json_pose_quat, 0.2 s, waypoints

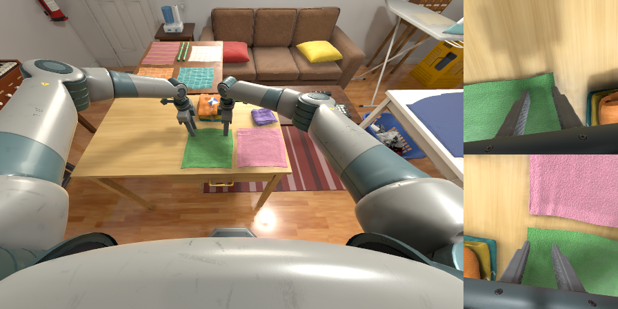R 693 34 793, 0 7 -100, -100 0 0, 42. L 693 212 789, 0 -7 -100, 100 0 0, 44. Base. Head 0 57. Camera 127 2 1439, 54 0 -84, 0 -100 0
{"right": {"position": [0.693, 0.034, 0.793], "rotation": [0.023, -0.708, 0.705, 0.026], "gripper": 0.042}, "left": {"position": [0.693, 0.212, 0.789], "rotation": [0.024, 0.707, 0.706, -0.024], "gripper": 0.044}, "base": [0.000, 0.000, 0.000], "head": [0.001, 1.001]}

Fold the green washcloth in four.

{"right": {"position": [0.693, 0.035, 0.780], "rotation": [0.024, -0.709, 0.705, 0.025]}, "left": {"position": [0.693, 0.212, 0.777], "rotation": [0.025, 0.707, 0.706, -0.024]}, "head": [0.001, 0.998]}
